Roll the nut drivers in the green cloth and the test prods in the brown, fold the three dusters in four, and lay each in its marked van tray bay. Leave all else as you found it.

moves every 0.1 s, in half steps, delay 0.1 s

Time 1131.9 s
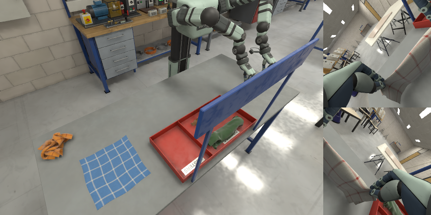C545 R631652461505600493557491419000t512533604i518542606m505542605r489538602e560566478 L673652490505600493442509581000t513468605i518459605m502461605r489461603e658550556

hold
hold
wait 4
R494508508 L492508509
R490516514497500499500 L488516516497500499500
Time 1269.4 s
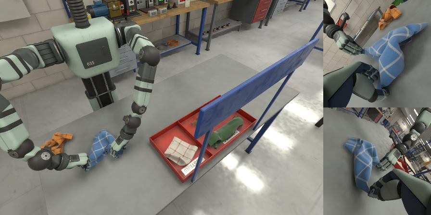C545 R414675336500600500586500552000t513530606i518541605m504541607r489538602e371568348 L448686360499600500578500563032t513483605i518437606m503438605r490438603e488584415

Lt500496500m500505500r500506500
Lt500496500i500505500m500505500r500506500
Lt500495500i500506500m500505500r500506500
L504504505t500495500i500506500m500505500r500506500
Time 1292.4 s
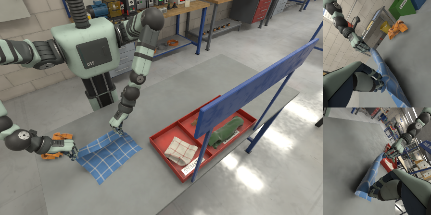C545 R407654338505600492589499545000t513530606i518542605m504541607r489538602e360548357 L451654369505600493573501568000t512463604i520454607m504467603r490462602e492552426

hold
hold
hold
hold
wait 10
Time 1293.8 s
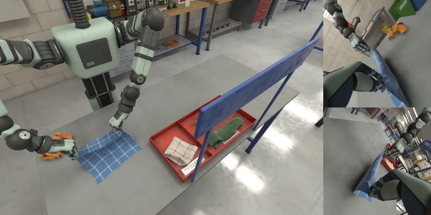C545 R407655339505600492589499545000t513530606i518542605m504541607r489538602e360548357 L451654370504600493574501568000t512463604i520454607m504467603r490462602e493552426

hold
hold
hold
hold
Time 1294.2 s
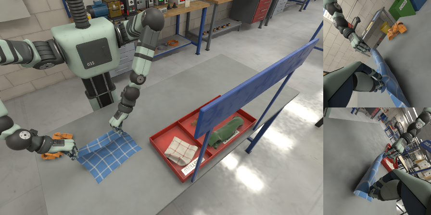C545 R407655339505600492589499545000t513530606i518542605m504541607r489538602e360548357 L451654370504600493574501568000t512463604i520454607m504467603r490462602e493552426

hold
hold
hold
hold
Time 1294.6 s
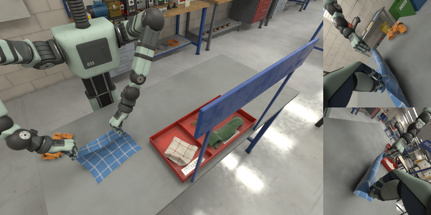C545 R407655339505600492589499545000t513530606i518542605m504541607r489538602e360548357 L451654370504600493574501568000t512463604i520454607m504467603r490462602e493552426

hold
hold
hold
hold
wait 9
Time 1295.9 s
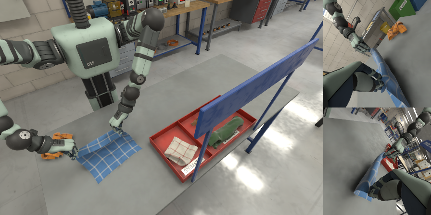C545 R407655339505600492589499545000t513530606i518542605m504541607r489538602e360548357 L451654370504600493574501568000t512463604i520454607m504467603r490462602e493552426

hold
hold
hold
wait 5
R508502504503498501500 L502506512501498502500
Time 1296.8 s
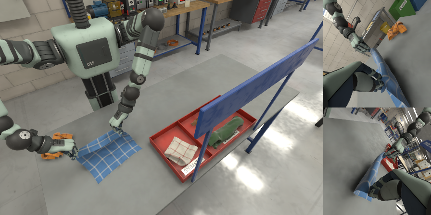C545 R407655339505600492589499545000t513530606i518542605m504541607r489538602e360548357 L451654370504600493574501568000t512462604i520454607m504467603r490462602e493552426

R513506506505496503500 L502512518503496503500
R515508508505494503500 L505514522505494503500
R517508507505494503500 L505512522505494503500
R515508506503496503500 L503512522505494503500
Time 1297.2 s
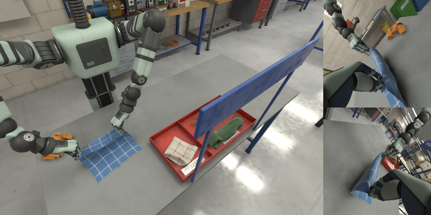C545 R410656340503600496588499548000t513530606i518542605m504541607r489538602e362549356 L452657373503600496571501570000t512462604i520454607m504467603r490462602e494553426

R515508506503496503500 L502514520503496503500
R515508508505496503500 L502514520503496503500
R515508508505494503500 L504514520505496503500
R515508501 L508510510503496501500
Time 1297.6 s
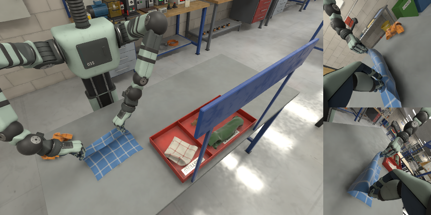C545 R413658341501600500586499551000t513530606i518542605m504541607r489538602e366552354 L452660377500600499569500573000t512462604i520454607m504467603r490462602e496555427

R515510495501498502500 L509510501
R516510491500498500500 L510510497
R514510491 L511510496
R514510491500498500500 L511510496500498500500
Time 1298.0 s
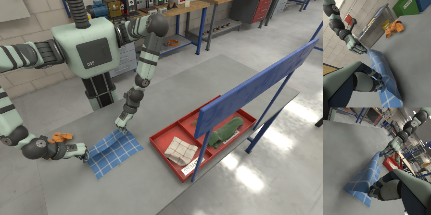C545 R416661339500600501585499553000t514530606i518542605m504541607r489538602e369555353 L454663377500600500568500574000t512462604i520454607m504467603r490462602e497557426

R514510491498498501500 L511510496
R515510493498498501500 L511510496
R515510493500498500500t503534483 L511510496
R514510491500498500500 L511510494
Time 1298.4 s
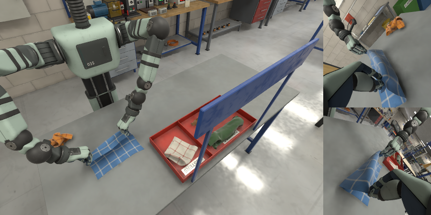C545 R420664337500600501584500554000t514530606i518542605m504541607r489538602e373559351 L457666376500600500567500574000t512462604i520454607m504467603r490462602e498560426

R511512490 L510512492
R512512492 L510514492
R512512492 L513512494
R512512492 L513512494
